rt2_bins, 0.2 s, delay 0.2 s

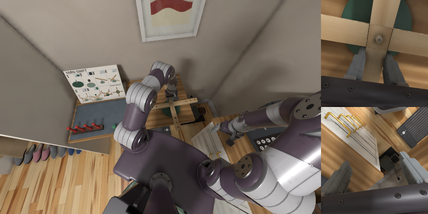R 325 -229 244, -1 1 -100, 0 100 1, 94. L 516 161 82, -7 -4 -100, -58 81 1, 36. Base. Camera 36 27 876, 43 20 -88, 42 -91 -1

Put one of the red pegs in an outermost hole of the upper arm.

0 128 128 128 128 128 128 0 128 128 128 128 128 128 99 128 128 128
